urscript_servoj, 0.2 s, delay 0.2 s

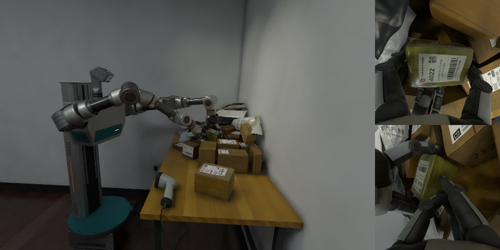R joints 120 -19 -143 67 148 0 158, 750 213 141, 53 66 -54, 4 -65 -76, 0, tips 0 25 136, 23 9 156, 0 33 156, -23 9 155. L joints 99 12 -92 20 -94 92 -14, 783 252 134, 12 11 -99, 92 -38 7, 114, tips 0 71 145, 23 -60 147, 0 -62 147, -23 -63 147. Torso joints 501. Base. Camera 987 -1007 474, -29 93 -21, 95 30 2
servoj([2.0899, -0.3318, -2.4882, 1.1728, 2.5802, 0.0076, 2.7511]) # right
rq_move(255) # right
set_thumb([0.000, 0.025, 0.136]) # right
set_index([0.023, 0.009, 0.156]) # right
set_middle([0.000, 0.033, 0.156]) # right
set_ring([-0.023, 0.009, 0.155]) # right
servoj([1.7219, 0.2083, -1.5992, 0.3535, -1.6438, 1.6114, -0.2451]) # left
rq_move(24) # left
set_thumb([0.000, 0.071, 0.145]) # left
set_index([0.023, -0.060, 0.147]) # left
set_middle([0.000, -0.062, 0.147]) # left
set_ring([-0.023, -0.063, 0.147]) # left
set_torso([0.501])
set_base([0.000, 0.000, 0.0000])

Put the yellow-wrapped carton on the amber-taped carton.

servoj([2.0381, -0.2878, -2.4307, 1.1604, 2.5274, 0.0376, 2.7087]) # right
set_thumb([0.000, 0.032, 0.130]) # right
set_index([0.023, 0.008, 0.155]) # right
set_middle([0.000, 0.019, 0.155]) # right
servoj([1.7212, 0.2071, -1.5995, 0.3499, -1.6440, 1.6128, -0.2472]) # left
rq_move(53) # left
set_thumb([0.000, 0.050, 0.151]) # left
set_index([0.023, -0.046, 0.148]) # left
set_middle([0.000, -0.049, 0.149]) # left
set_ring([-0.023, -0.048, 0.149]) # left
set_base([0.000, 0.000, -0.0001])
